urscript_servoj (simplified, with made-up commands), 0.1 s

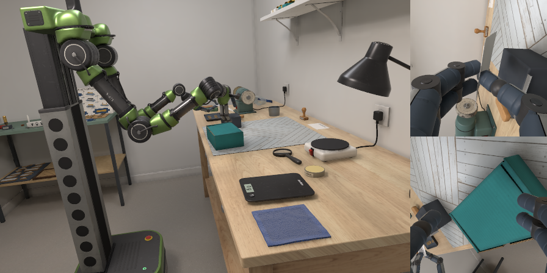R joints 3 24 97 58 -71 131, 694 -95 1042, 34 46 -82, -49 -66 -57, 84, tips 0 -51 146, 12 50 147, -12 50 147. L joints 3 4 118 1 -83 -2, 662 240 1030, 98 1 -20, -20 0 -98, 0, tips 0 9 146, 12 -6 147, -12 -7 147. Torso joints 629. Base. Camera 442 -1438 1323, 8 96 -28, 99 -11 -10
right: servoj([0.0458, 0.4194, 1.6884, 1.0114, -1.2365, 2.2830])
right: rq_move(86)
right: set_thumb([0.000, -0.051, 0.146])
right: set_index([0.012, 0.050, 0.147])
right: set_middle([-0.012, 0.050, 0.147])
left: servoj([0.0465, 0.0647, 2.0526, 0.0255, -1.4411, -0.0302])
left: rq_move(255)
left: set_thumb([0.000, 0.009, 0.146])
left: set_index([0.012, -0.006, 0.147])
left: set_middle([-0.012, -0.007, 0.147])
set_torso([0.629])
set_base([0.000, 0.000, 0.0000])

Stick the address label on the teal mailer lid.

right: servoj([0.0459, 0.4196, 1.6874, 1.0122, -1.2363, 2.2828])
right: rq_move(85)
left: servoj([-0.1373, 0.0611, 2.0704, -0.0967, -1.4758, 0.1396])
left: rq_move(254)
left: set_thumb([0.000, 0.005, 0.144])
left: set_index([0.012, -0.002, 0.146])
left: set_middle([-0.012, -0.005, 0.146])
set_base([0.000, 0.000, -0.0001])
